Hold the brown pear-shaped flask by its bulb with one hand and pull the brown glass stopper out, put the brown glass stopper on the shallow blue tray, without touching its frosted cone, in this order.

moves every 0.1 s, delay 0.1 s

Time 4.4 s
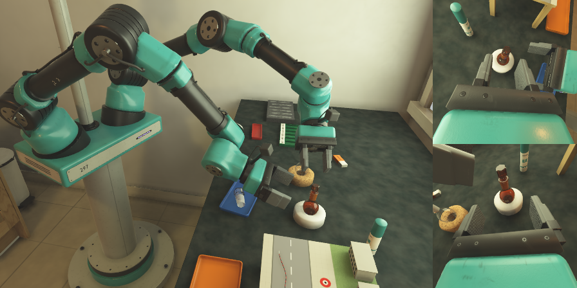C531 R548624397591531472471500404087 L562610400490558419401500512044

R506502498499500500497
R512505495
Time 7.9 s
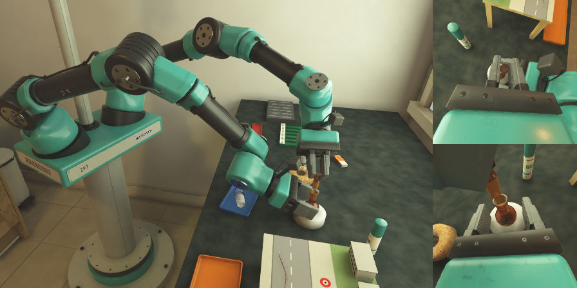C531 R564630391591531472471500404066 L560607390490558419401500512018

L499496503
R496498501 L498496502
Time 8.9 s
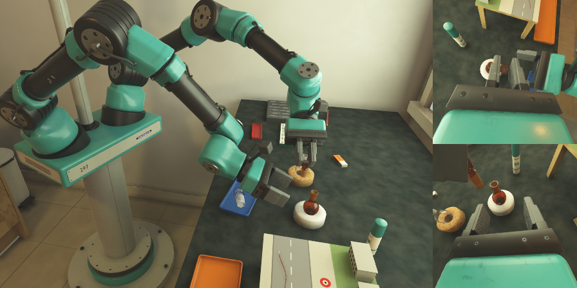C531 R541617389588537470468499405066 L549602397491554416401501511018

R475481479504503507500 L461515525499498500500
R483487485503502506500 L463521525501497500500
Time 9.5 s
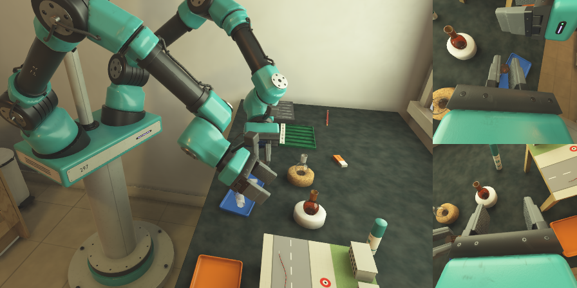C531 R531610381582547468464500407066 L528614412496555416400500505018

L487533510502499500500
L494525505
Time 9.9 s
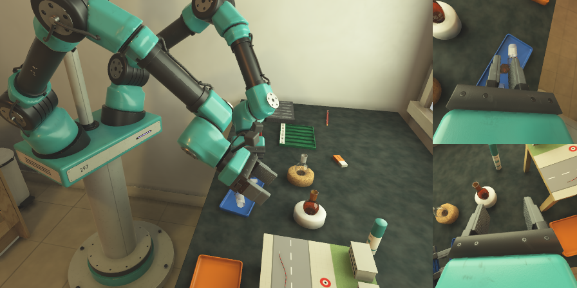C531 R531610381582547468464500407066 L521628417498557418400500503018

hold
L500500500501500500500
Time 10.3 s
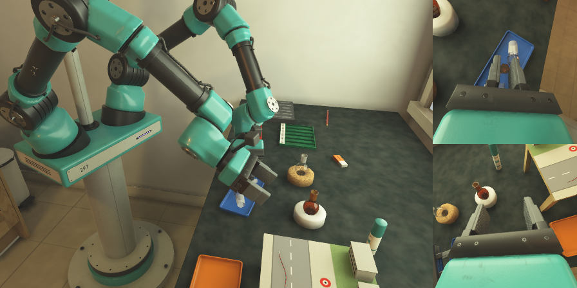C531 R531610381582547468464500407066 L521630417498558418400500503018

hold
L500502500
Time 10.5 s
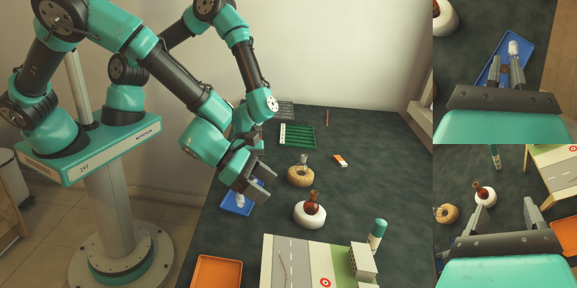C531 R531610381582547468464500407066 L521630417498558419400500503018

L500503500
L500504500
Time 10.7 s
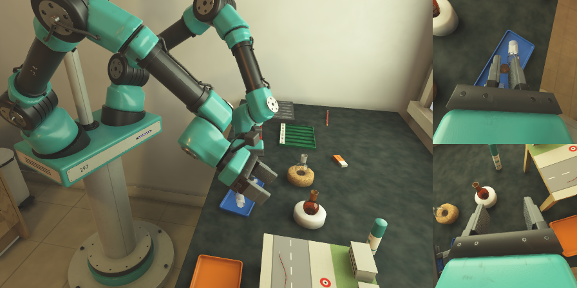C531 R531610381582547468464500407066 L521630417498558419400500503018

L500504500
L500504500
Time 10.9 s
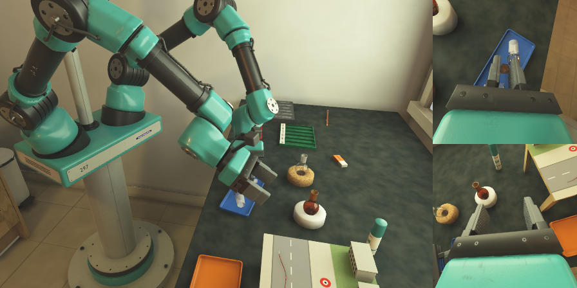C531 R531610381582547468464500407066 L521631417498558419400500503018

L500503500
L500502500
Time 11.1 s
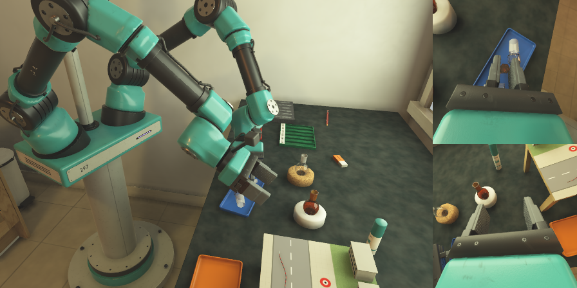C531 R531610381582547468464500407066 L521632417498558419400500503018

L500500500
hold
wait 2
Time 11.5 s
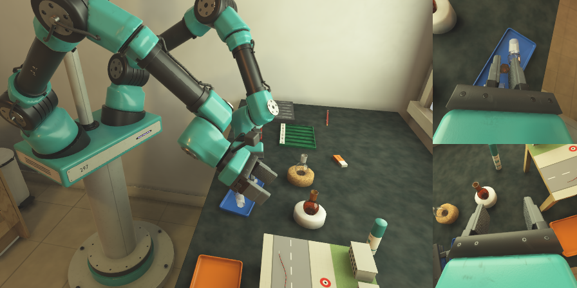C531 R531610381582547468464500407066 L521632417498558419400500503018

hold
hold
L500500500500500500516
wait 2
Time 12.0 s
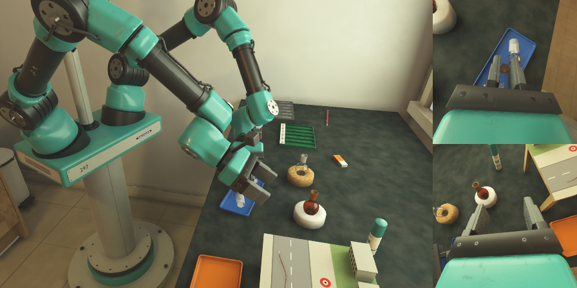C531 R531610381582547468464500407066 L521632417498558419400500503025

hold
hold
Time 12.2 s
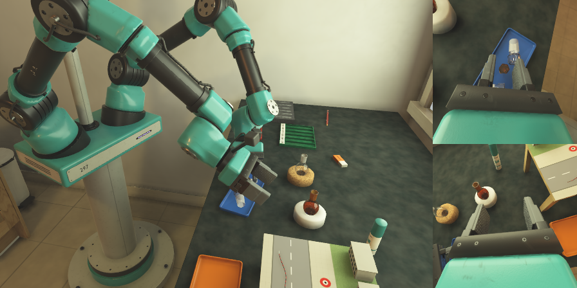C531 R531610381582547468464500407066 L521632417498558419400500503034

L501497502
L501492504
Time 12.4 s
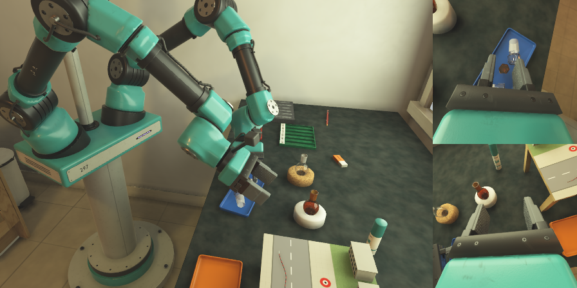C531 R531610381582547468464500407066 L521631417498558419400500503034

L500484508
L500477511500500500506
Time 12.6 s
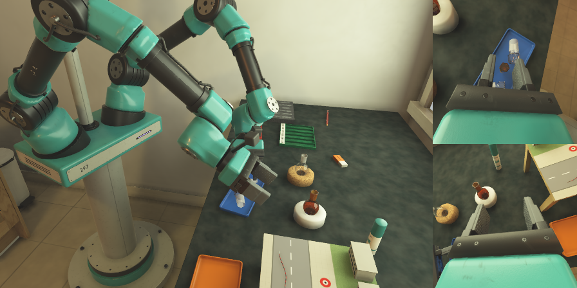C531 R531610381582547468464500407066 L521629418498558419400500503034

L501471516
L501470519500500500519
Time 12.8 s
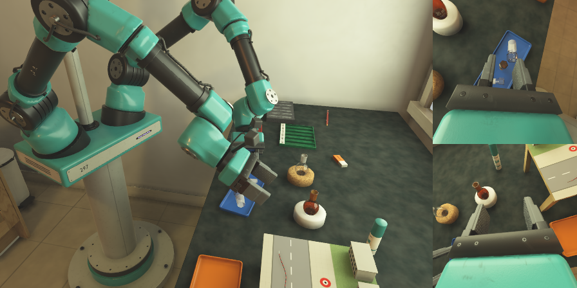C531 R531610381582547468464500407066 L521622422498558419400500503040

L501470520
L500473519500501500511
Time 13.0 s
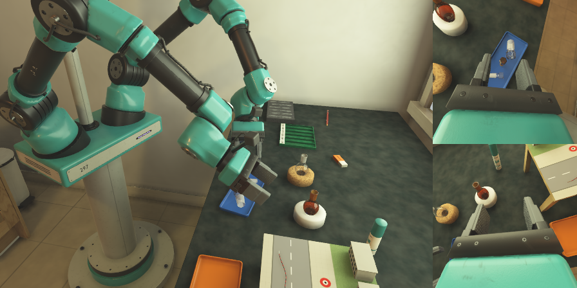C531 R531610381582547468464500407066 L522617425498558418400500503053

L500480515
L501488510500500500500
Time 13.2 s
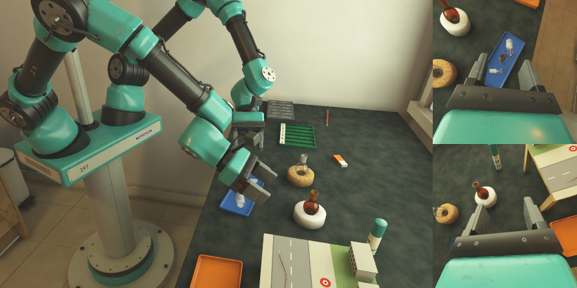C531 R531610381582547468464500407066 L521611429497558418400501504060

L501494505
hold
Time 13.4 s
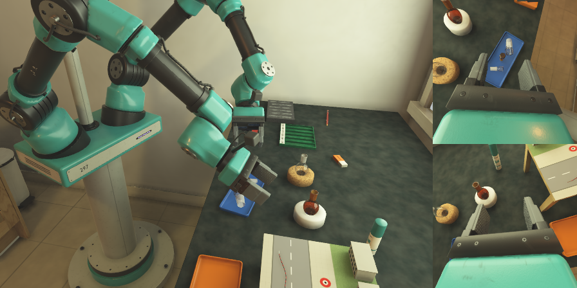C531 R531610381582547468464500407066 L522609431498558418400500503060

hold
hold
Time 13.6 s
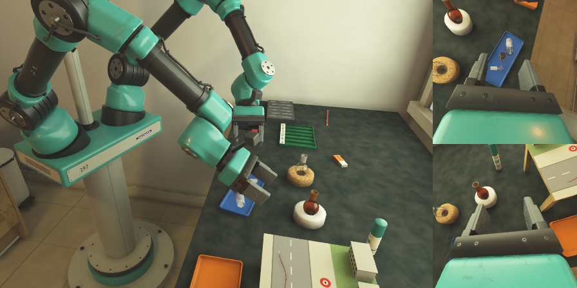C531 R531610381582547468464500407066 L522609431497558418400500503060

hold
hold
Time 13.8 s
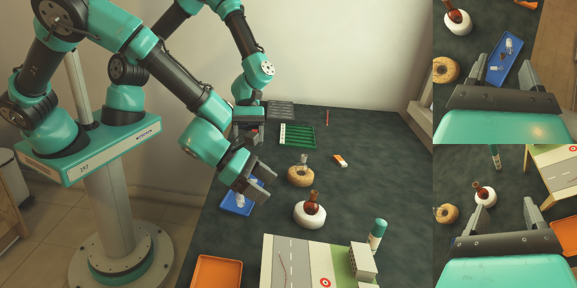C531 R531610381582547468464500407066 L522609431497558418400500503060

hold
hold
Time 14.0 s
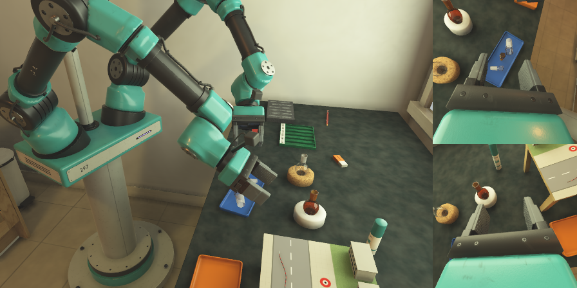C531 R531610381582547468464500407066 L522609431497558418400500503060

hold
hold
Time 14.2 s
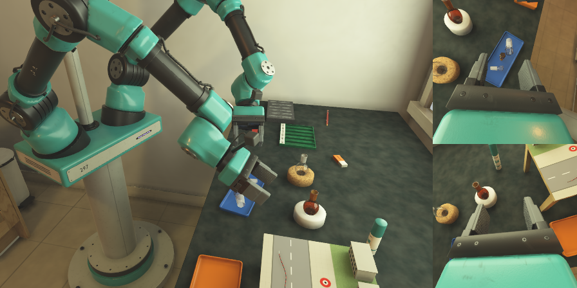C531 R531610381582547468464500407066 L522609431497558418400500503060

done
